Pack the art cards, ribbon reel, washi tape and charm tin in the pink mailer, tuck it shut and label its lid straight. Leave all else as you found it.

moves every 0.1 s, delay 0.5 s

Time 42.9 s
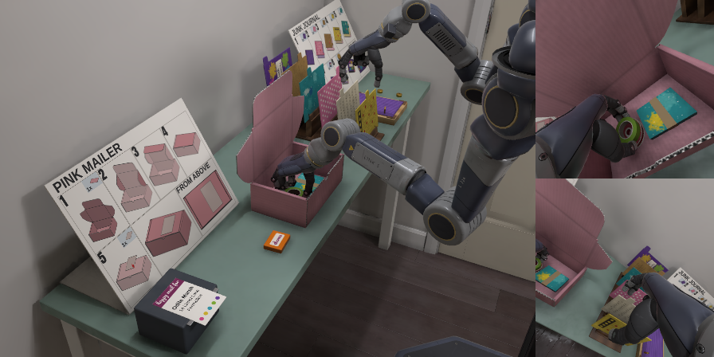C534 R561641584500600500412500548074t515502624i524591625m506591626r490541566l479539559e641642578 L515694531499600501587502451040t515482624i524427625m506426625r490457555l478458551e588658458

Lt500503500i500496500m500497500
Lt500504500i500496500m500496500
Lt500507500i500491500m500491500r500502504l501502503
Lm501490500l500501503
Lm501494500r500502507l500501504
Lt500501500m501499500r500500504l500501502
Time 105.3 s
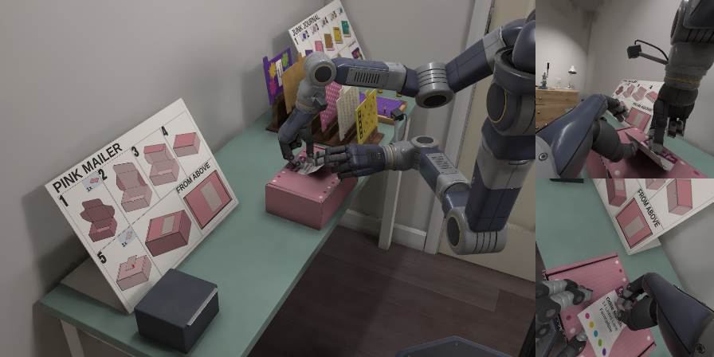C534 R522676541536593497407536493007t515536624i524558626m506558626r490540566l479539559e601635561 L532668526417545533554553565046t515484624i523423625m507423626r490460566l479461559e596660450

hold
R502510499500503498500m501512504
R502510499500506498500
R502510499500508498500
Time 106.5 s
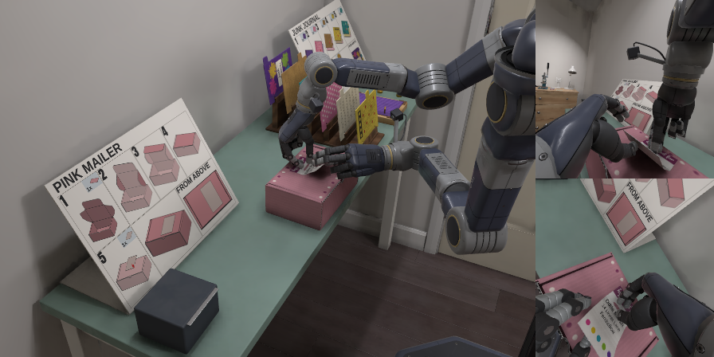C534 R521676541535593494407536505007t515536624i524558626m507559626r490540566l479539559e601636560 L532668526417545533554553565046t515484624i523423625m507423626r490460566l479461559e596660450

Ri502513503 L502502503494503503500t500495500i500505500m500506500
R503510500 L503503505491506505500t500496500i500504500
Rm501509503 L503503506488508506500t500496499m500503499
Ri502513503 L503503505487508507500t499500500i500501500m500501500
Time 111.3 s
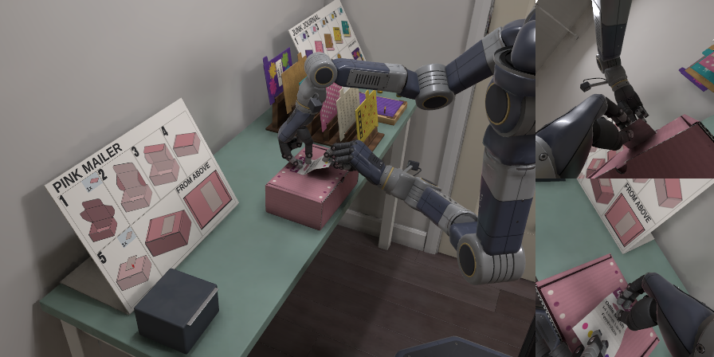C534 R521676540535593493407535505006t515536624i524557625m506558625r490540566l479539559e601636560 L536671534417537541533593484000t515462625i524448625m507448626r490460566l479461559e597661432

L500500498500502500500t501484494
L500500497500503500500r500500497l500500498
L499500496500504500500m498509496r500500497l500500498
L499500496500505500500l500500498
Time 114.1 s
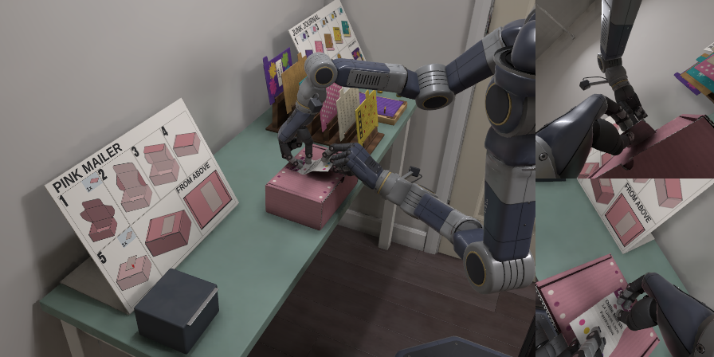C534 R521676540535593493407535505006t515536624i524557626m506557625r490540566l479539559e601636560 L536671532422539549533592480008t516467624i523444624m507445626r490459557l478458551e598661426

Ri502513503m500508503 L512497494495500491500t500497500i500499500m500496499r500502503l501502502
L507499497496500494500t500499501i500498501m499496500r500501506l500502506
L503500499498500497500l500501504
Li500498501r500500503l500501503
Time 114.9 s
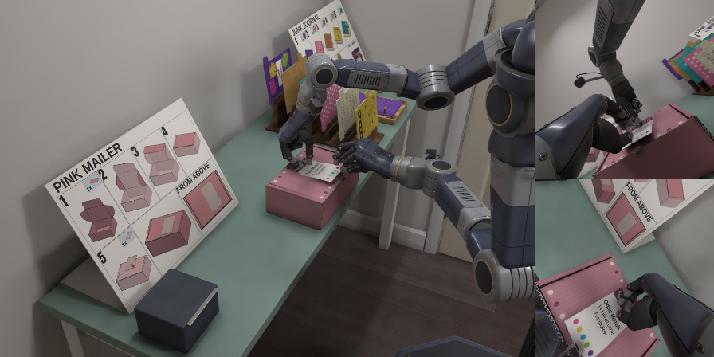C534 R521677540535593493407536505005t515536624i523557625m506556625r490540566l479539559e601636560 L544671527434564540554577467008t515465624i523442625m507441625r490460562l478460556e599659419

Ri503513504m500509504 L496501494499505500500r500500502l501500501e500498488
L492501488498509499500
L489502483498513498500
Ri503514503 L487502480498515498500
L487502479497517498500
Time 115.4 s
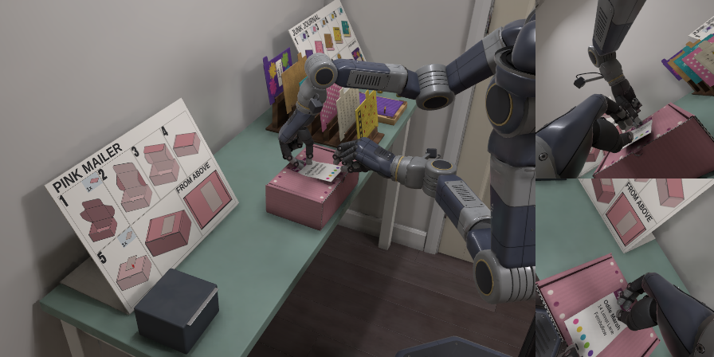C534 R521677540535593493407536505005t515536624i523557625m506556625r490540566l479539559e601636560 L543671527435564541554577466009t515465624i523441626m506441626r490460564l478461558e599659418

L486501479497517499500
Ri503515503 L486501481498517499500
Rm501509503 L487501487497517498500e511500504
L488501493497518498500e508506517
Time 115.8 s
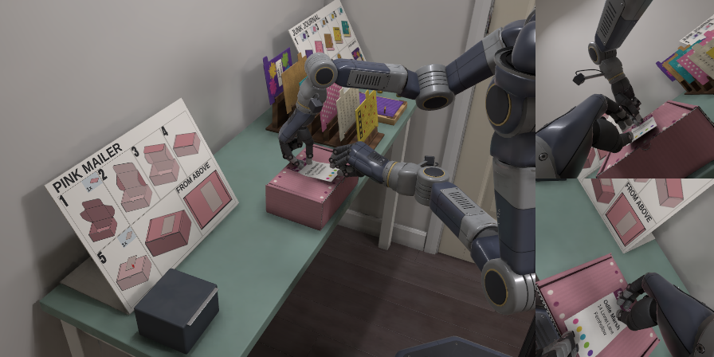C534 R521676540535593493407536505005t515536624i524556626m506557626r490540566l479539559e601636560 L540672522443566549549575456009t515465624i523441626m506441626r490460566l479461559e602656408

L489501499497518498500e498510523
L489500503497517498500
Ri502515502 L489501505497517498500
L489501506497517498500
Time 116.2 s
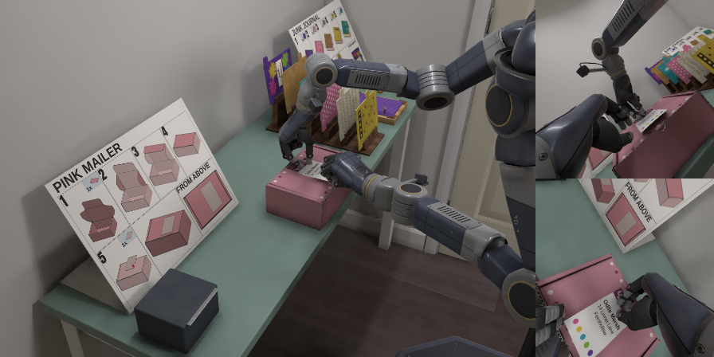C534 R521676540535593493407536505005t515536624i524556626m506557625r490540566l479539559e601636560 L534672513458569559537572442009t515465624i523441626m506441626r490460566l479461559e607653403

L490501506497516498500
Ri502515503 L492503506497515498500
L495507504498511499500
L498510502498506499500t500501500
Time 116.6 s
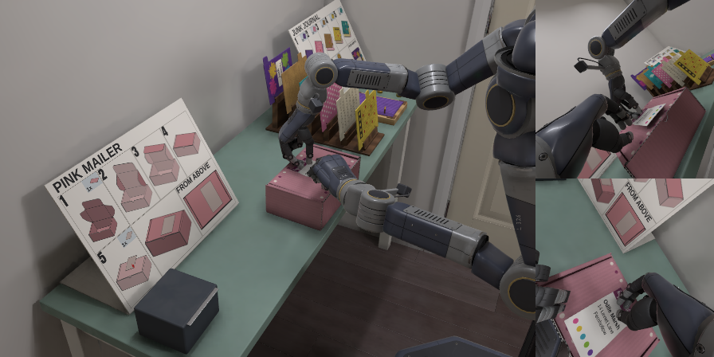C534 R521676540535593493407536505006t515536624i524557626m506557625r490540566l479539559e601636560 L529673513476573564522568430009t515465624i523441626m506441626r490460566l479461559e604658417

L499513500499503499500
L500514500
Ri503514504 L500512501
L500511502t500507502
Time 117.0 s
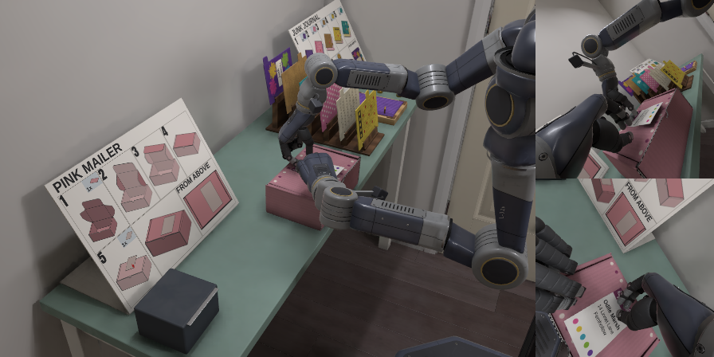C534 R521677540535593493407536505006t515536624i524558625m506557625r490540566l479539559e601636560 L526674515493576565507566425009t515465624i523441626m506441626r490460566l479461559e599661440

Lt499511504
Lt499514505
Rm500507503 Lt499517505
L501507503t499520505
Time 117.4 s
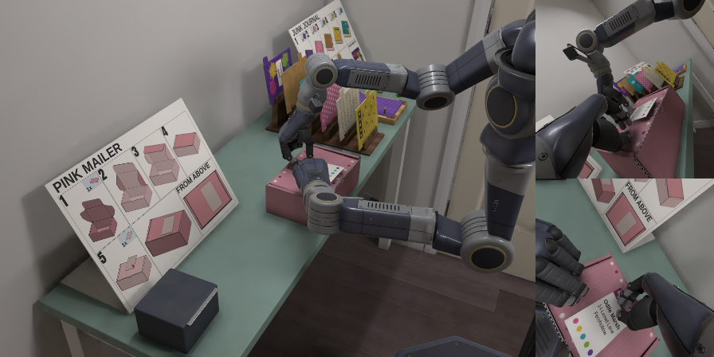C534 R521677540535593493407536505007t515536624i524558625m506558625r490540566l479539559e601636560 L525678515496576565505565424002t515458622i523441626m506441626r490460566l479461559e598661443

Lt499522505
R503510500 Lt499524505
R505507499 Lt499526505
R509504498m500506503 Lt499527506
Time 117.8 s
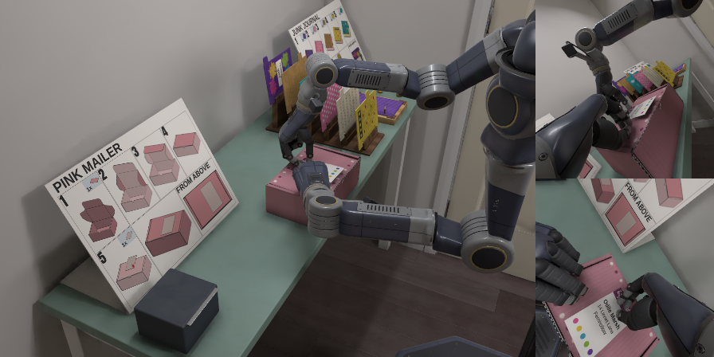C534 R521676540535593493407536505007t515536624i524558626m506558626r490540566l479539559e601636560 L525679515496576565505565424000t516454621i523441626m506441626r490460566l479461559e598661443

R515504495i503512502 Lt498529506
R520505492m500502501 Lt498530505
R522505492i502505501m500499500 Lt498531505
R521504492i501502500m500498499 Lt498533504
R516503494i501500500m500495498 Lt497534504
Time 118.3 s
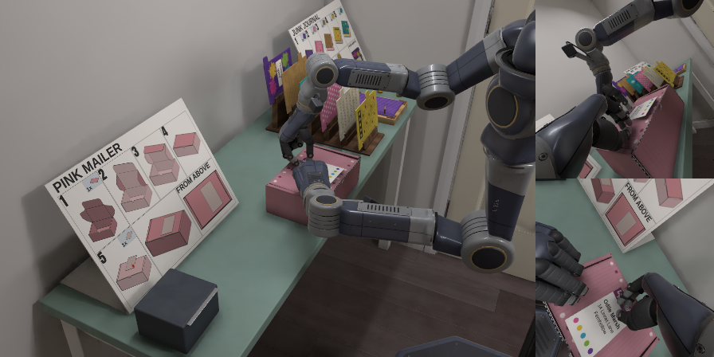C534 R522676540535593493407536505009t515536624i524560627m506561627r490540566l479539559e602637560 L525678515496576565505566425001t516457621i523441626m506441626r490460566l479461559e598661443

R512504496i500497499m500495498 Lt497535504
R507503498i499496499m500496498 Lt497536504
Ri499496499 Lt497537504
Ri499496499 L501511500t497538504
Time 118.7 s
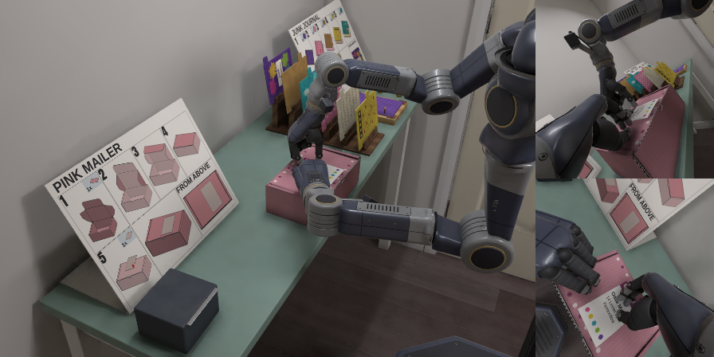C534 R529675537535593493407535505014t515536624i526567628m506563628r490540566l479539559e608641560 L525678516496575566505566425002t516458622i523441626m506441626r490460566l479461559e598661443

Ri499496499
Ri499496499 Lt497538503
R500501499 Lt497538502
R500503499
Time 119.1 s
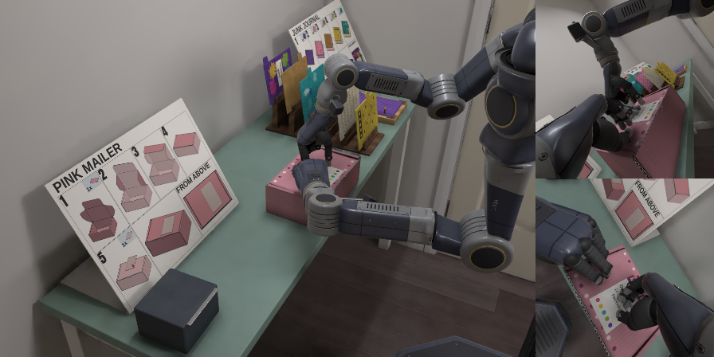C534 R533676536536593493407537505009t515536624i525563627m506558626r490540566l479539559e609643560 L525678516496575566505566425004t516460622i523441626m506441626r490460566l479461559e598661443

R502505497 Lt497537502
R505506495500500501500
R512506492 Lt497536503
R519504491i500502501m500502501
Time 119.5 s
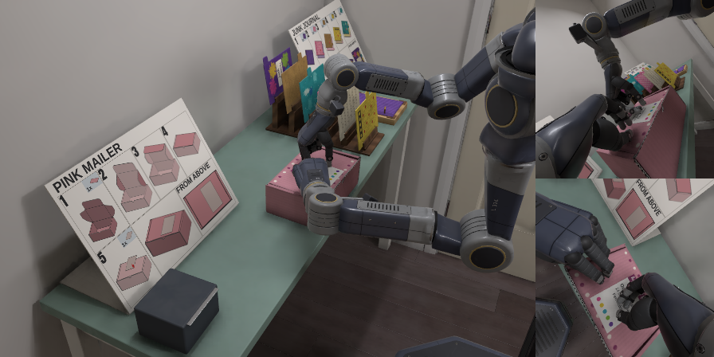C534 R533676536537593493407537505007t515536624i524558625m506557625r490540566l479539559e609643560 L525677516496575566505566425005t516461624i523441626m506441626r490460566l479461559e598661443

R520503497i500503501
R517503505i500504502m500503502
R507503512 Lt497537503
R497503515i501504501m500503501
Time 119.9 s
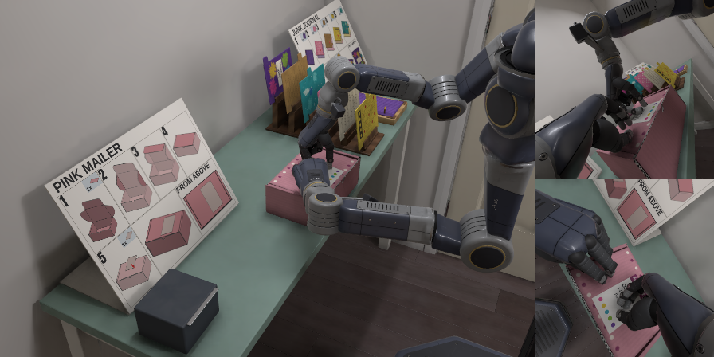C534 R534677535535593493407536505004t515536624i523555624m506556624r490540566l479539559e612645559 L525677516496575566505566425005t516462623i523441626m506441626r490460566l479461559e598661443

R487503515
R481503514
R479502513i501506502m501505502
R478502514500500500500i501507502
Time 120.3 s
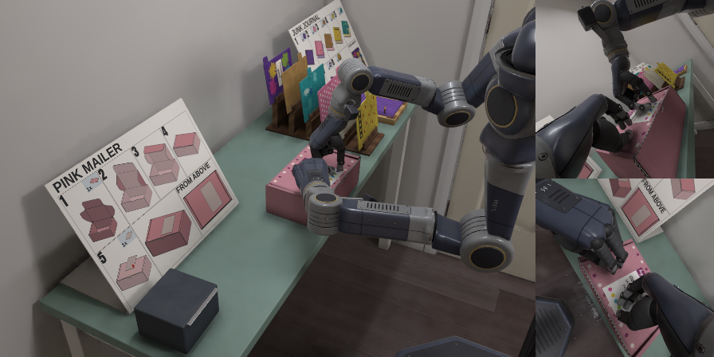C534 R541677534535593493407535505005t515536624i523556625m506556625r490540566l479539559e617648559 L525677516496575566505566425005t516461623i523441626m506441626r490460566l479461559e598661443

R478502514m501506503 Lt498538503
R479503512i502508502
R481503503m500506503
R483503493i502508503
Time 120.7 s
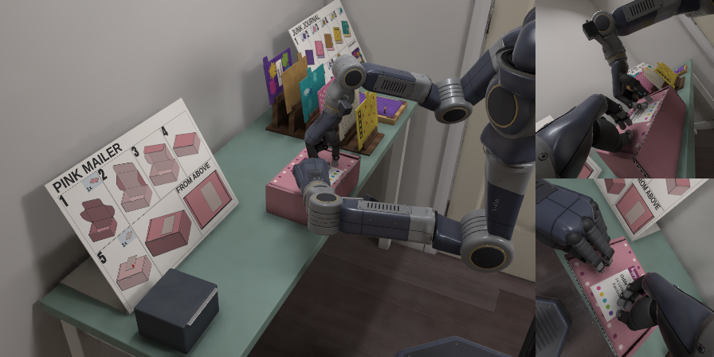C534 R535677540536593493407536505004t515536624i523555624m506555624r490540566l479539559e612644561 L525677516496575566505566425005t515461623i523441626m506441626r490460566l479461559e598661443

R484503485i502508503m500507504
R487503481i502508503
R498504481i502509502m501507503
R509504483
